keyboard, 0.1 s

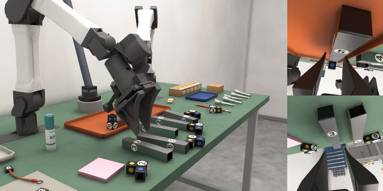R -6 237 671, 52 75 -41, 62 -1 78, 41. L -62 270 903, -40 72 -56, 81 0 -59, 39. Camera 1103, 0 22 98, 100 -1 0

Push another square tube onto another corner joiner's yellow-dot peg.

L> d5 r10 w4 q2
